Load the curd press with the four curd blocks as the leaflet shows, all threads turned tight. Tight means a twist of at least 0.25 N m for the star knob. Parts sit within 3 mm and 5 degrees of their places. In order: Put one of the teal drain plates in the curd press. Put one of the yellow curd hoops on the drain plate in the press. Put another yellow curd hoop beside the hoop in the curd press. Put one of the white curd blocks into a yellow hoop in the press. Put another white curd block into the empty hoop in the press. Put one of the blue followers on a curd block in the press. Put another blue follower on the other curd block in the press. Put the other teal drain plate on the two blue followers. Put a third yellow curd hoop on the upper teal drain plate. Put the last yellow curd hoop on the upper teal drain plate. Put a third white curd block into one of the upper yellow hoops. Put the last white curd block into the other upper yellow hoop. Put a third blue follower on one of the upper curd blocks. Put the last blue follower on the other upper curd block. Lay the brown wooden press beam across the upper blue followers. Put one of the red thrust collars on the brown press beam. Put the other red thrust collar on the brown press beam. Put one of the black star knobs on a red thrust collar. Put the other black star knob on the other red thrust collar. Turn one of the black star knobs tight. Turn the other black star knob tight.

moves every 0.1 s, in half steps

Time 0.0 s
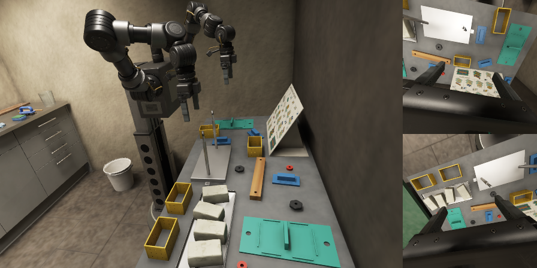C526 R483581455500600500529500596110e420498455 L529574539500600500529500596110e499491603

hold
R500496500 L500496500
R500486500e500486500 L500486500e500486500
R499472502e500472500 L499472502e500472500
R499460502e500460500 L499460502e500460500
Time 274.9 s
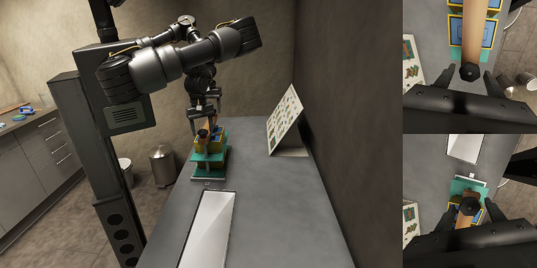C526 R490611474500600500403500475066e531516437 L503611534500600499407500536066e483507580

R500468500 L500468500
R499452496 L501452504
R496438488 L501436511
R494432475e494434473 L505430523
R490432461 L507432536
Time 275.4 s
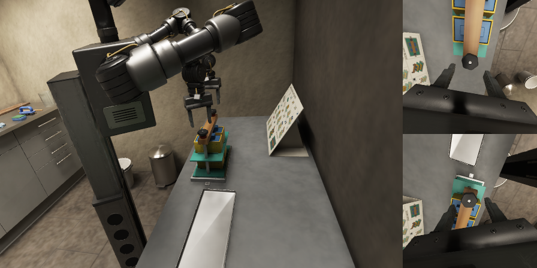C526 R489598471500600500403500475066e530505433 L504598536500600499407500536066e478497582

R489442458 L508442540
R491454463 L509454537
R494468473 L508466526
R497480484 L505480516
R499490491 L503490509
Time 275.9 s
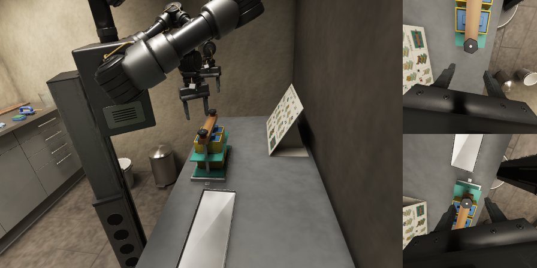C526 R487587463500600500403500475066e530494426 L506587544500600499407500536066e470490587

hold
hold
hold
R500500500
hold
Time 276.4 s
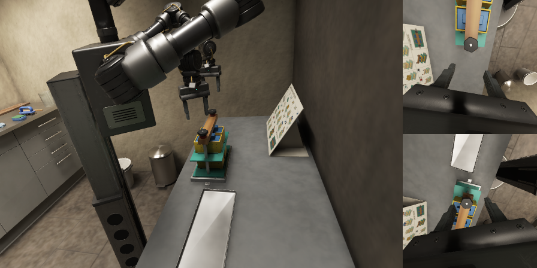C526 R487586463500600500403500475066e530494425 L506586545500600499407500536066e470490587

hold
hold
hold
hold
hold
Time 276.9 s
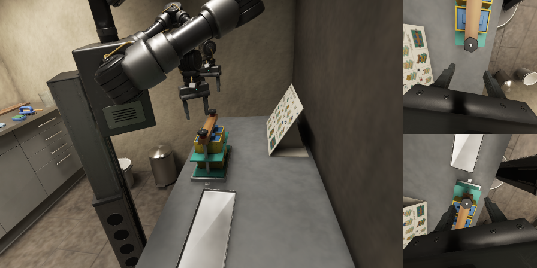C526 R487586463500600500403500475066e530494425 L506586544500600499407500536066e470490587

done
